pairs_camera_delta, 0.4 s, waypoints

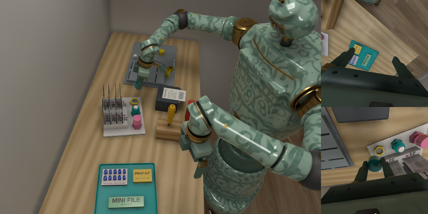R -104 -111 1231, -27 67 69, 2 72 -69, 37. L 93 158 791, -8 68 73, 30 71 -63, 110. Base. Camera 955, 8 -68 -73

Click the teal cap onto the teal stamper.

R: position x=-2 y=+70 z=-48 rotation rx=+0.8 ry=-6.8 rz=-3.2 grip=-10 | L: position x=+0 y=+0 z=+0 rotation rx=+0.0 ry=+0.0 rz=+0.0
